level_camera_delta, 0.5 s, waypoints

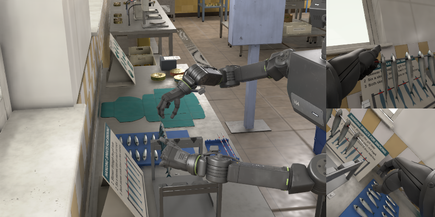R 5 658 1492, -22 97 -13, -90 -25 -35, 29, tips 12 19 104, 20 60 105, 5 60 105, -8 34 55, -18 33 50. L -16 648 1139, -56 54 63, 73 68 7, 0, tips 46 -84 65, 19 -39 47, 4 -38 45, -11 -35 39, -25 -37 42. Base. Camera 890, -1 39 92, 100 2 0

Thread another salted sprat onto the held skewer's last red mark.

R499500500503501502499t500500500i500500500m500500500r500500499l500500500 L499535500487499496500t500500500i500498499m500498499r500498499l500500500 B500500500
